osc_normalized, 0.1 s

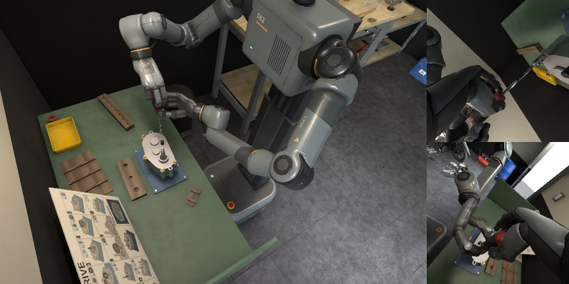R 473 -117 1152, 1 0 -100, 5 100 0, 41, tips 17 19 123, 26 76 125, 6 76 124, -13 40 67. L 468 -116 1085, 97 -26 0, 25 96 15, 18, tips 16 -30 123, 25 -65 124, 6 -65 123, -14 -64 121. Base. Camera 685 491 1807, -36 -45 -82, -85 51 10

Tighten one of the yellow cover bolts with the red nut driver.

[0.001, 0.000, -0.013, 0.000, 0.000, 0.000, 0.12, 0.000, 0.000, 0.000, 0.000, 0.000, 0.000, 0.000, 0.000, 0.000, 0.000, 0.000, 0.000, 0.000, 0.000, 0.000, 0.000, 0.000, 0.000, 0.93, 0.000, 0.000, 0.000, 0.000, 0.000, 0.000, 0.000, 0.000, 0.000, 0.000, 0.000, 0.000, 0.000, 0.000, 0.000]
